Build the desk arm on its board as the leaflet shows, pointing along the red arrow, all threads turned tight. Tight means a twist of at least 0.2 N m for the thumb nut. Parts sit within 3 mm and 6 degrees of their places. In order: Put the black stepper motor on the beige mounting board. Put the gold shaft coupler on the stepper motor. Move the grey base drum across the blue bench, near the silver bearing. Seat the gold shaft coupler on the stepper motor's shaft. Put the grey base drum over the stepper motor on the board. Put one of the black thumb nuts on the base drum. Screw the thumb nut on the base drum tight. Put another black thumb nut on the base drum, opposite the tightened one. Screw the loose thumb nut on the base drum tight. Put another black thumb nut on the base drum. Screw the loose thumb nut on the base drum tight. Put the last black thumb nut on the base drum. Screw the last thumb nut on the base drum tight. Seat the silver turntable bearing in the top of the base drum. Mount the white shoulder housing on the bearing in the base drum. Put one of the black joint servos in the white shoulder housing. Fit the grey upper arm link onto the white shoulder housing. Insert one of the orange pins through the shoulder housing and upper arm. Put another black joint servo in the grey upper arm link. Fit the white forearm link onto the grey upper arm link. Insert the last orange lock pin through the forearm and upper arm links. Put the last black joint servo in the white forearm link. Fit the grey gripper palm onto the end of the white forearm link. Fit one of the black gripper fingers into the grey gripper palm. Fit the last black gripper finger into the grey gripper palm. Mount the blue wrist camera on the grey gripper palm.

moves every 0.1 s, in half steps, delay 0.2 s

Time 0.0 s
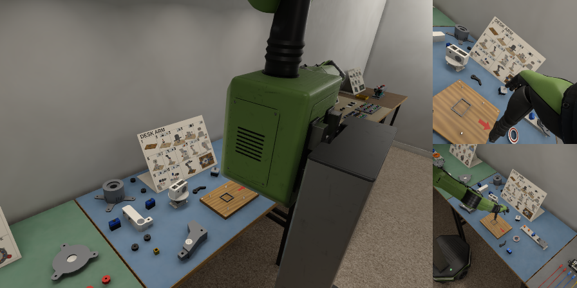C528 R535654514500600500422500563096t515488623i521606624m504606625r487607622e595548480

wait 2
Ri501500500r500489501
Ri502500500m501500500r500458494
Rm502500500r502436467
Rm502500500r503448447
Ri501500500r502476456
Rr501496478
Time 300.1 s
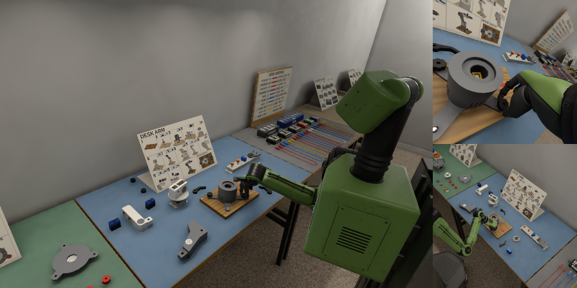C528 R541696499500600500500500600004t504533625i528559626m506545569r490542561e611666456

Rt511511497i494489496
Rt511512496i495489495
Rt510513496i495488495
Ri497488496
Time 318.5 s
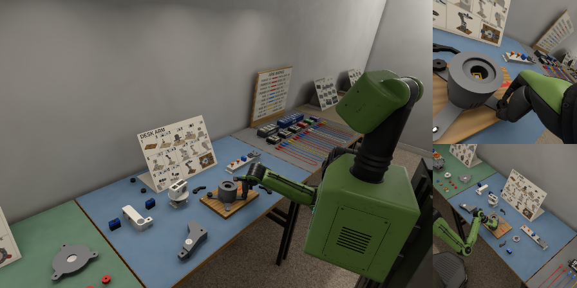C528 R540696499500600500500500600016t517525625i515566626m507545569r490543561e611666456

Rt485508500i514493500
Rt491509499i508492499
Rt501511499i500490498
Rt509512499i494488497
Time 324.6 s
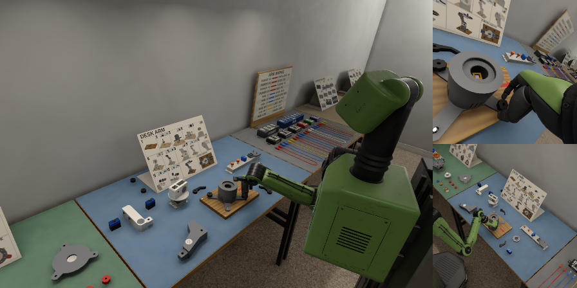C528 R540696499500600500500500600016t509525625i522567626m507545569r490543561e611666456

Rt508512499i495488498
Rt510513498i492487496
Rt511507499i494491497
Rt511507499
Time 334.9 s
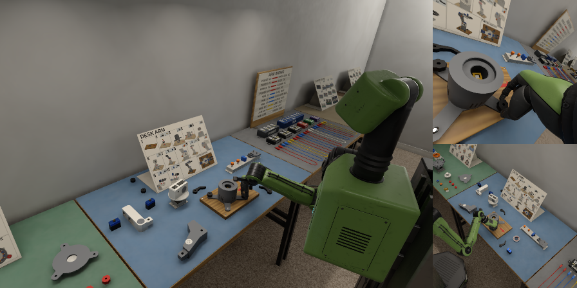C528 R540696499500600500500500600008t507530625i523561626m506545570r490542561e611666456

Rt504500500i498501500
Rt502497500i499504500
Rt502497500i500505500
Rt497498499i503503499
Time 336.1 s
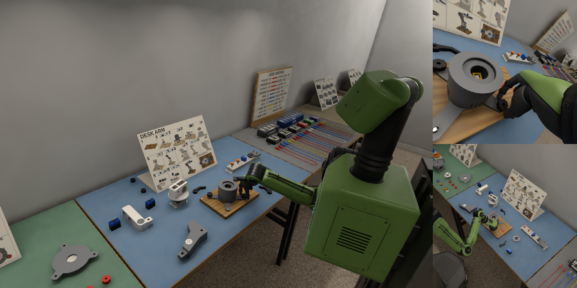C528 R540696499500600500500500600003t500533625i530558625m506545570r490542562e611666456

Rt511508499
Rt512508498i494491496
Rt513509498i494491496
Rt513510497i493490496
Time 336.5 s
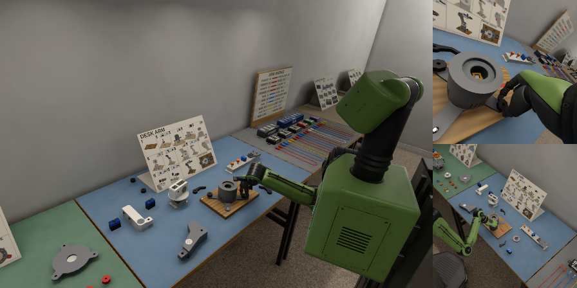C528 R540696499500600500500500600004t503533625i527558626m506545570r490542562e611666456

Rt514511497i494489496
Rt513512496i494489495
Rt512513496i497488496
Rt507500500i497501500
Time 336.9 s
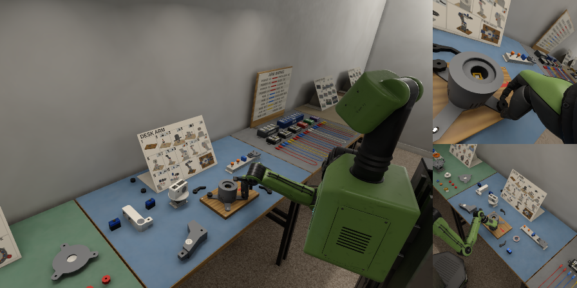C528 R540696499500600500500500600008t506530625i522561626m506545570r490542562e611666456

Rt506498500i499503500
Rt504496500i498505500
Rt500497500i500503500
Rt492499500i506501500
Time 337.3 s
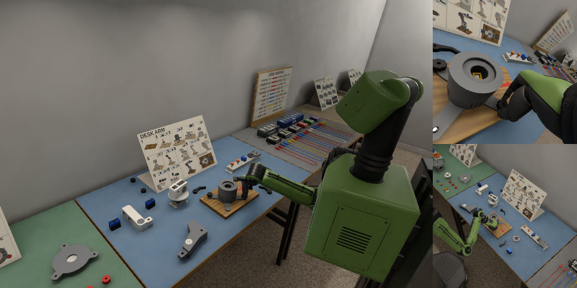C528 R540696499500600500500500600013t515527625i516564626m506545570r490542562e611666456

Rt486503500i513497500
Rt485507500i515494500
Rt490508499i510492499
Rt499510499i501491498
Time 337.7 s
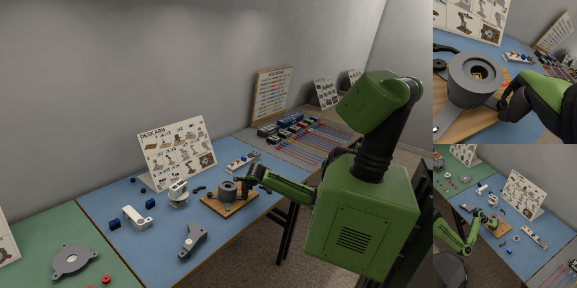C528 R540696499500600500500500600016t509525625i521566626m506545570r490542562e611666456

Rt507512499i495488497
Rt510512499i492487497
Rt511507500i494491498
Rt511507499
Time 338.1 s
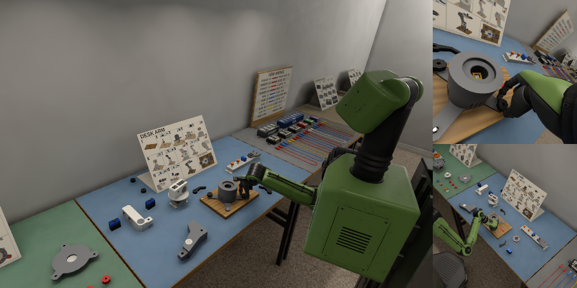C528 R540696499500600500500500600002t501534624i529557625m506545570r490542562e611666456

Rt512507499i495492496
Rt513508498i494492496
Rt513508498i493492496
Rt514509497i493491496
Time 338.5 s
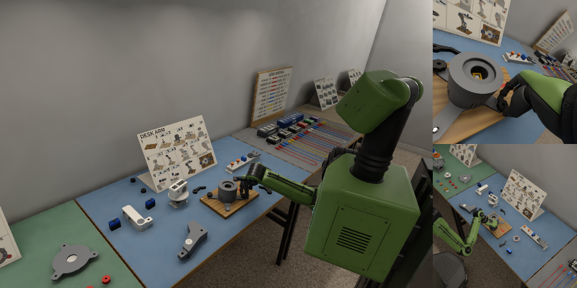C528 R540696499500600500500500600002t503534625i527557626m506545570r490542562e611666456

Rt515510497i494490496
Rt515511497
hold
Rt511498501i497502500
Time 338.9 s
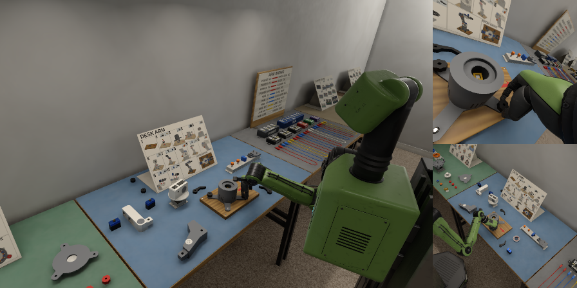C528 R540696499500600500500500600008t505531624i520561626m506545570r490542562e611666456

Rt510495501i497505500
Rt507495500i497505500
Rt498498500i503502500
Rt489501500i510499500
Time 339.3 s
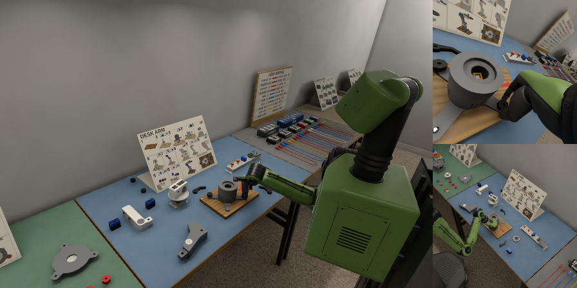C528 R540696499500600500500500600012t511527625i517564626m506545570r490542562e611666456

Rt485506500i515495500
Rt487508500i513493500
Rt495509500i505492499
Rt504511499i497489497
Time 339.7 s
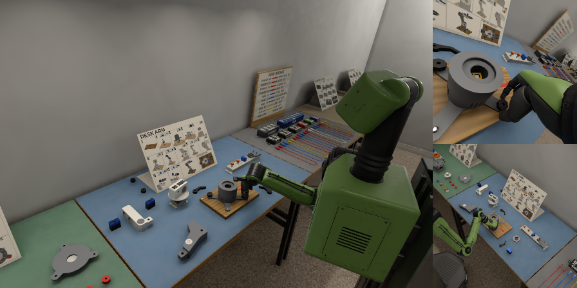C528 R540696499500600500500500600014t506526625i525565626m506545570r490542562e611666456

Rt510513498i493487496
Rt512508499i494490497
Ri494491497
Rt512507499
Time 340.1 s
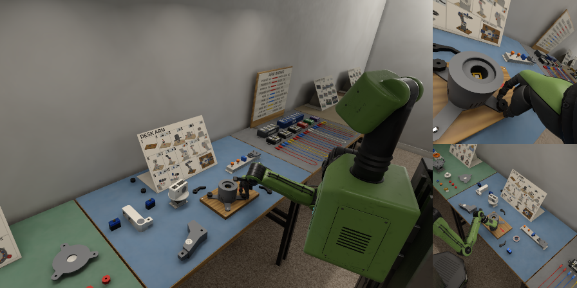C528 R540696499500600500500500600002t501534625i529557625m506545570r490542562e611666456

Rt513508498i493491496
Rt514509498i493491496
Rt515509498i493490496
Rt515510498i494490496
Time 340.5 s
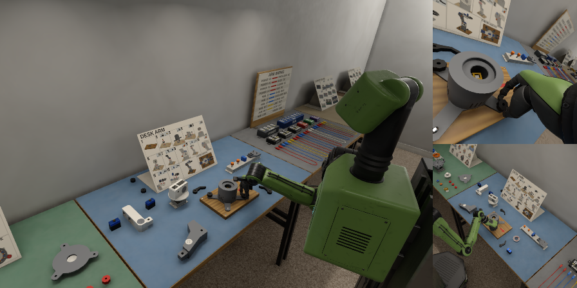C528 R540696499500600500500500600004t502533624i528558626m506545570r490542562e611666456

Rt516510497i495489496
hold
Rt510511497i498489496
Rt509505499i498495498
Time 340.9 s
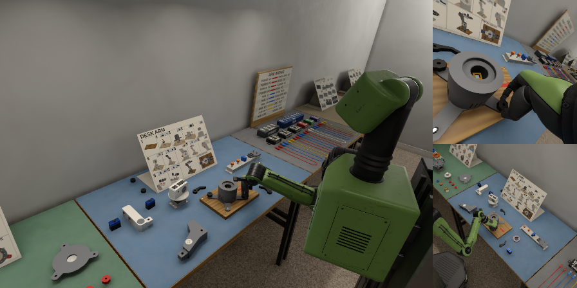C528 R540696499500600500500500600008t507530624i519561626m506545570r490542562e611666456

Rt509497500i497503499
Rt510495501i498505500
Rt507496500
Rt502498500
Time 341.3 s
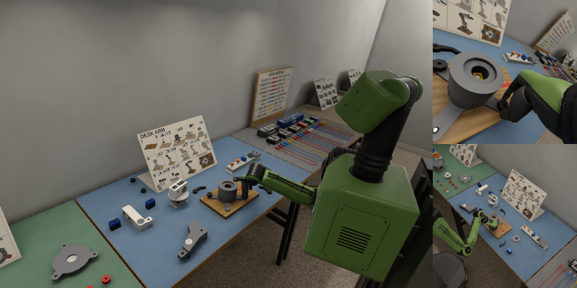C528 R540696499500600500499500600012t510528624i516563626m506545570r490542562e611666456

Rt499499500
Ri501501500
Rt500501500i500501500
Rt499501500i499502500m500500502r500499503
Ri499502500r500499504
Rt499499500i500503500m500500502r500499504
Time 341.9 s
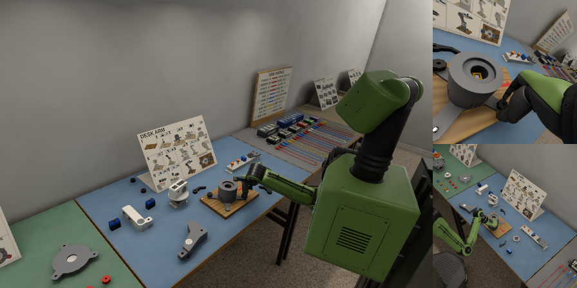C528 R540696499500600500500500600017t516524625i516567626m506545570r490542562e611666456

R500500498502492500500t500498500i500503500
R500502498506480498500t500498500m500499501
R500504496508474497500m500499501
R500502498508474497500
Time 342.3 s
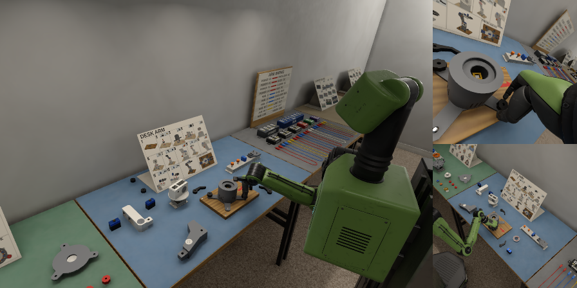C528 R540696499500600501498499600019t515524625i515570626m506545572r490540566e611666456

R498500498506482496500m500499501
hold
R498500498500498500500m500499501
Rm500500501
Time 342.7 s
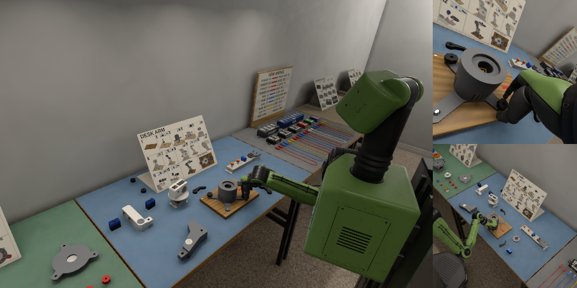C528 R541696499502600506483495598020t515523625i515571626m506544573r490540566e616665456

Rt500503500i500496500
Rt500506500i500494500
Ri500494500
Rt500505500i500493500
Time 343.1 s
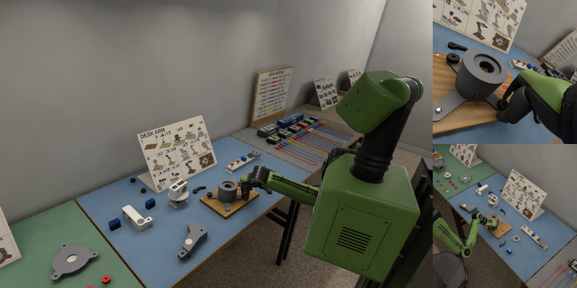C528 R540696499502600506481494598018t515524625i515570626m506544574r490540566e616665455

Rt500505500i500493500
Rt500503499i500496499
Rt500507498i501492497m500500498r500500498
Rt501511497i502488496m500500497r500500497
Rt501512497i502488496
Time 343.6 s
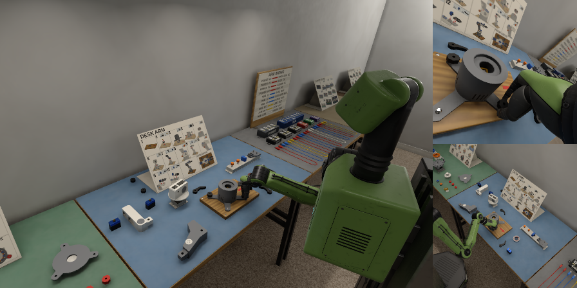C528 R540696499502600506481494598011t515528625i515565626m506544574r490540566e616665455

Rt501513497i502487497m500500497r500500497
Rt501512497m500500497r500500497
Rm500500497
Ri502487496m500500497r500500497
hold
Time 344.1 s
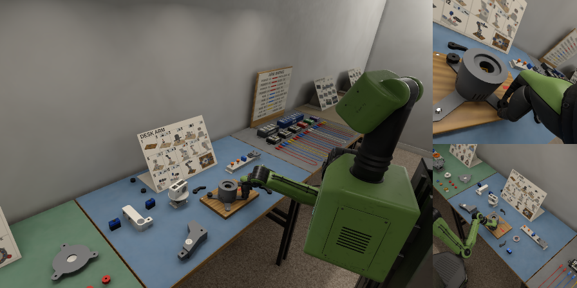C528 R540696499502600506481494598010t515529624i515564626m506544570r490540562e616665455

Rm500500497r500501497
hold
Rt502512497m500500497r500501498
hold
Rm500501497r500501498
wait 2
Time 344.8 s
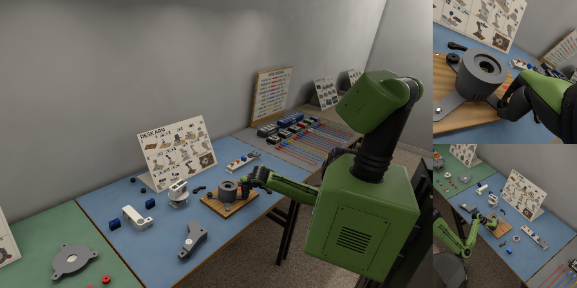C528 R540696499502600506481494598010t515529625i515564626m507544564r490542557e616665455

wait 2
Rt501508498i501492498m500500501r500500501
Rt500497500i500503500m500500502r500499502
Rt499495500i501505500m500500503
Rt494497500i505503500r500499502
Rt488501500i511499500m500500502r500500502
Rt485506500i514494500m500500502r500500502
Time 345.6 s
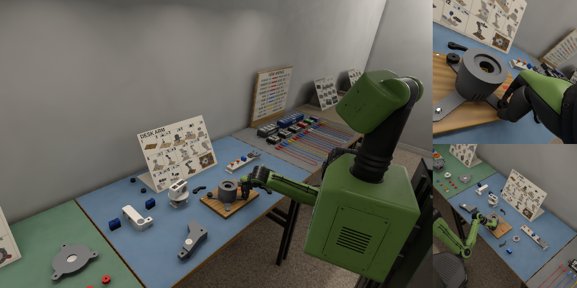C528 R540696499502600506481494598014t515527625i516566626m507545564r490542557e616665455

Rt489508500i511492500r500500502
Rt497509500i504491499m500500502
Rt505511499i496489498r500500501
Rt510513499i493487497r500500501
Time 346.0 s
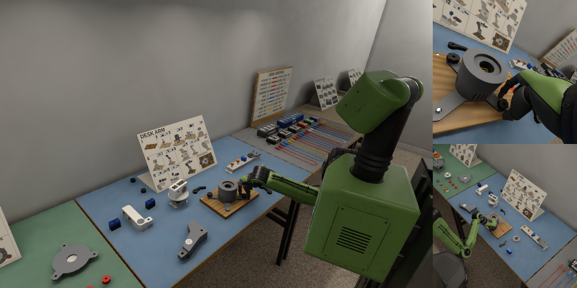C528 R540696499502600506481494598012t501528625i528564626m507545567r490541559e616665455

Rt511507499i494491497
Rt511506499m500500501
Rt511506499i494492497
Rt512507498i493492496r500500501
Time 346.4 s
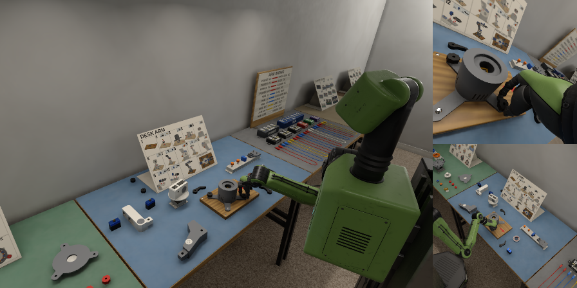C528 R540696499502600506481494598000t501536625i529557626m507545568r490541561e616665455

Rt514507498i493492496
R502500500t515508498i493492496
Rt516509498i494491497
Rt517510498i495491497
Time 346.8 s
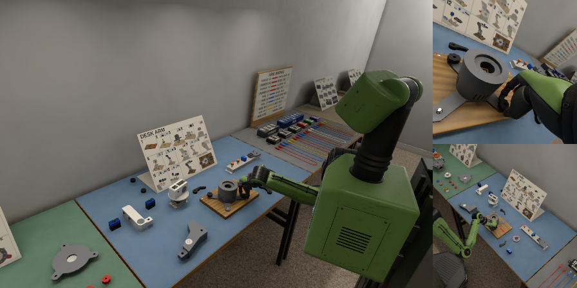C528 R540696499502600506480494598003t501534623i524559626m507545569r490541562e616665455

hold
Rt514497501i496503500
Rt514494501i496506500
Rt513494501i497506500
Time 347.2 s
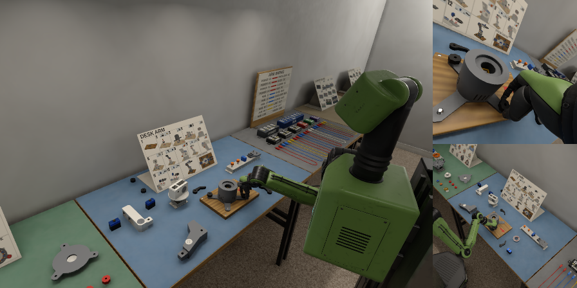C528 R540696499501600506480494598007t503531623i519562626m507545569r490541562e616665455

Rt501497500i502503500
Rt491500500i509500500
Rt485504500i514496500
Rt485508500i514493500
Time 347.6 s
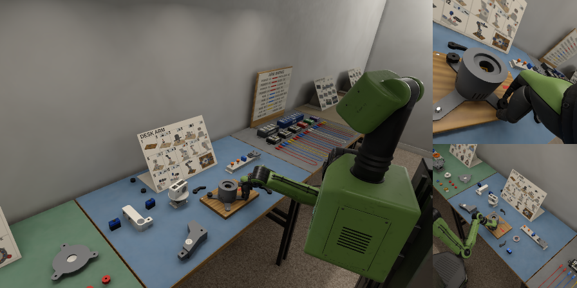C528 R541696499502600506481494598016t516525624i516568626m507545569r490541562e616665455

Rt492509500i507492499
Rt501511500i499490498
Rt509512499i493487497
Rt510512499i493488497
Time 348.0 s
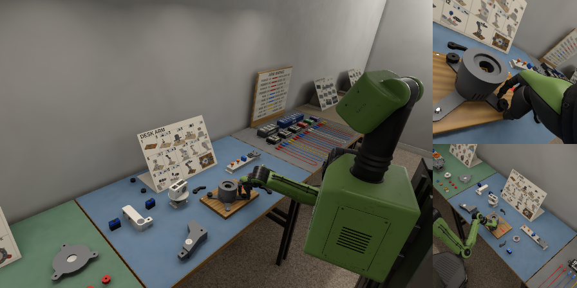C528 R540696499502600506481494598007t499531625i531562626m507545569r490541562e616665455

Rt511507499i495491497
Ri495492497
Rt512507498i494492496
Rt512507498i493492496
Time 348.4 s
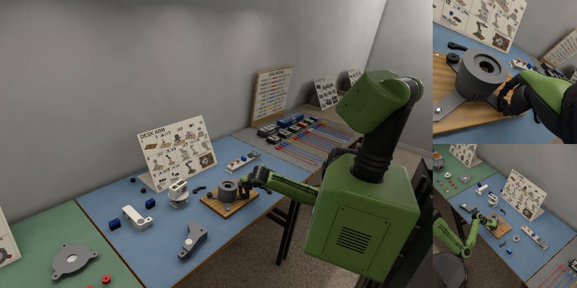C528 R540696499502600506481494598001t502535625i528558626m507545569r490541562e616665455

Rt514508497i493492496
Rt515508497i493491496
Rt516509498i494491497
Rt516510498
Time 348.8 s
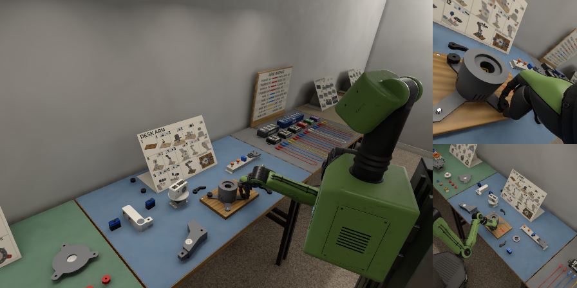C528 R540696499502600506480494598005t502533623i522560626m507545569r490541562e616665455

hold
Rt512506499i500493498
Rt510497500i499501499
Rt509491501i498506500
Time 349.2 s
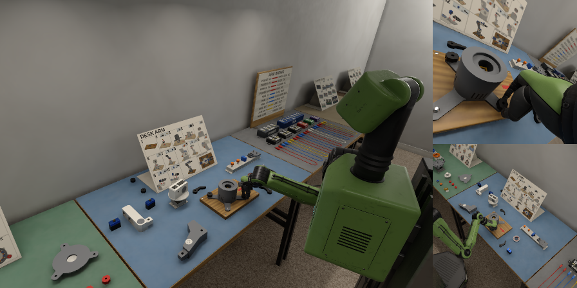C528 R541696499502600506481494598006t507533623i516563626m507545569r490541562e616665455

hold
hold
Rt500499500i501501500
Rt499500500
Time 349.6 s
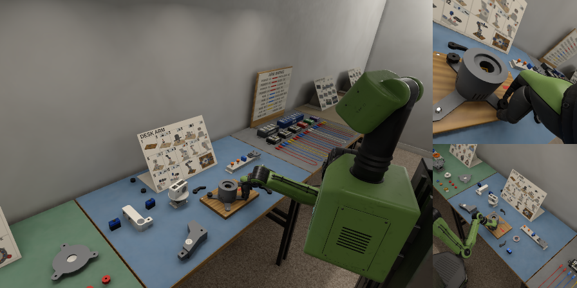C528 R540696499502600506481494598016t515525624i515567626m507545569r490541562e616665455

Rt500501500i499500500
Ri500501500m500499503r500499502
Rt499500500m499499504r500499504
Rt499500500r500499504
R500500500498504500500t499498500i500502499
R502500502496512502500m500500502
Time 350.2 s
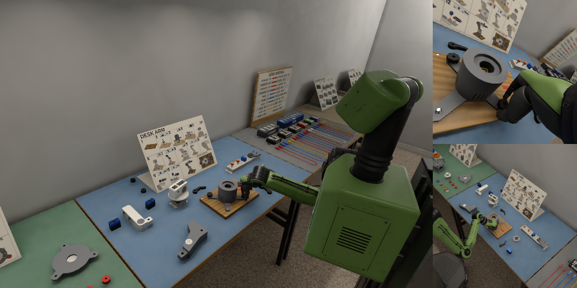C528 R540696499502600506481494598017t516525624i515569626m507544572r490540564e616665455

R502500502494518502500t500498500
R500498502494520502500
R500498500496514502500
R500500500498508502500
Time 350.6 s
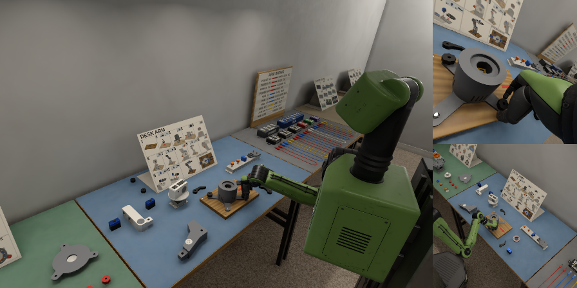C528 R541696499502600504488496599019t515523624i515571625m506544574r490540566e614665455

hold
hold
hold
Rt500505500i500497500
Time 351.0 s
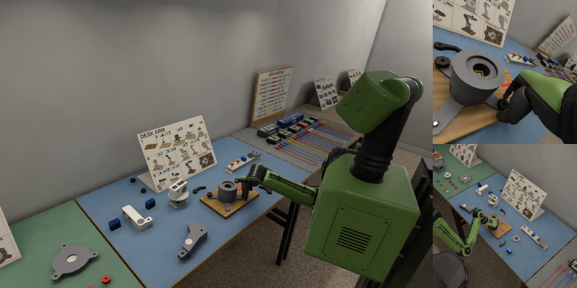C528 R541696499501600501495499600020t515523624i515571625m506544574r490540566e612666455

hold
Rt500505500i500497500
Rt500504500i499497500
Rt500504500i499497500
Rt500499500i500496500
Ri500496500
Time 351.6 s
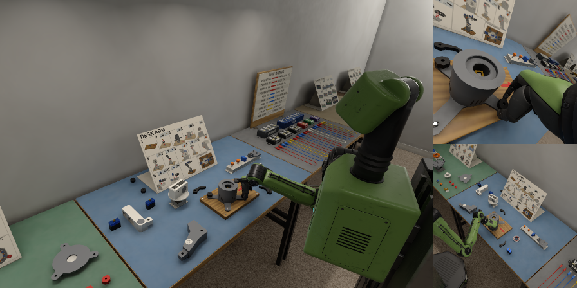C528 R540696499501600502495499600014t515527624i515568625m506544574r490540566e612666455

Ri500496500
Rt500502500i500499500
Rt501507499i501496499m500500499r500500499
Rt501511497i501492497m500500497r500500497
Rt501512497i502490497
Rm500500497r500500497
R500498500t501511497i502490497m500500497r500500497
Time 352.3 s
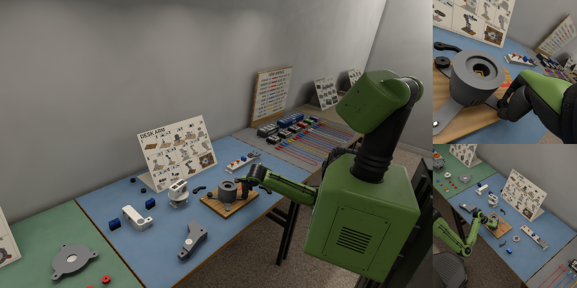C528 R541696499501600502495499600010t515529624i515564625m506544573r490540564e612666455

Ri501490497m500500497
Rm500500497r500500497
hold
Rm500500497r500501497
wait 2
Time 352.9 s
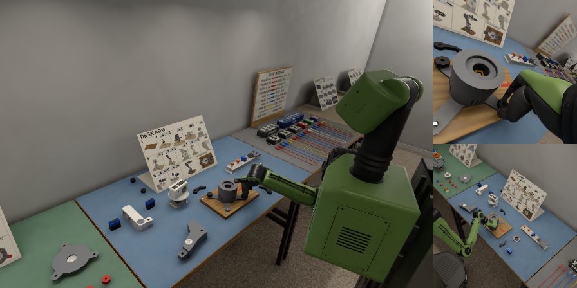C528 R541696499501600502495498600010t515529624i516564625m506544568r490540560e612666455

Rm500500497r500501498
hold
hold
Rm500501499r500501499
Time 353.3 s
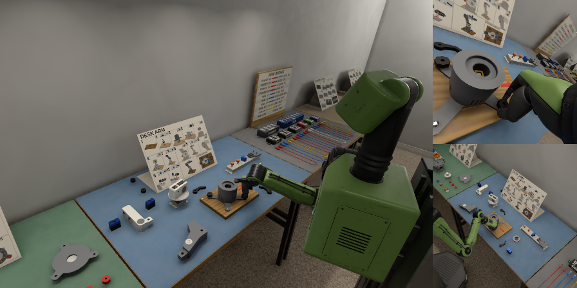C528 R541696499501600502495498600010t515529624i516564625m506544565r490542557e612666455

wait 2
Rt501506498i501495498m500499502r500499501
Rt500496500i500504500r500499502
Rt498495500i501505500m500499503r500499503
Rt493497500i506503500m500500503r500499503
Rt488502500i512498500
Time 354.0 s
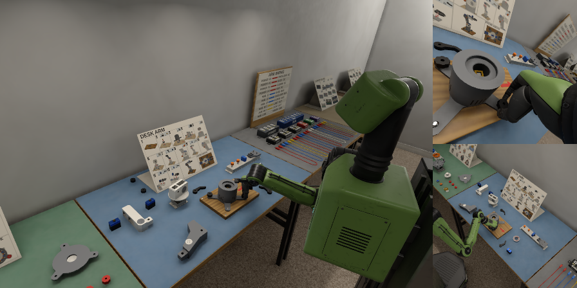C528 R541696499501600502495498600013t515527624i516565625m506544565r490542557e612666455

Rt486507500i514494500m500500502r500500502
Rt490508500i510492500
Rt498510500i502491499m500500502
Rt506512499i495489497r500500501
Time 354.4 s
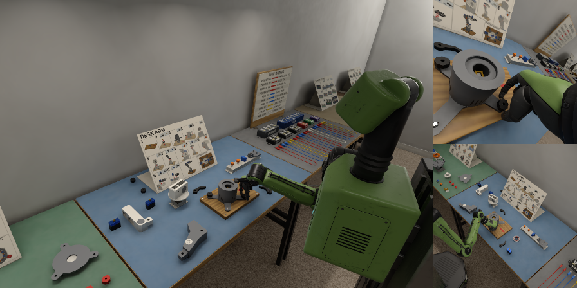C528 R541696499501600502495498600010t502529624i529564625m506544568r490541560e612666456

Rt510513498i492488496
Rt511507500i494491498
Rt511506499i495492497r500500501
Ri495492497
Rt512507498i494492496m500500501
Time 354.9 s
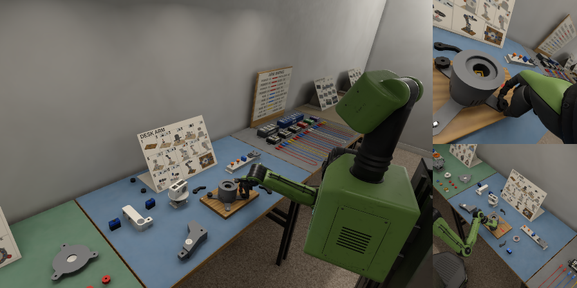C528 R540696499501600502495498600001t502535624i527558625m506544569r490541561e612666455

Rt514507498i494492496
Rt515508497i493492496
Rt517508497i494491496
Rt517509498i494490497
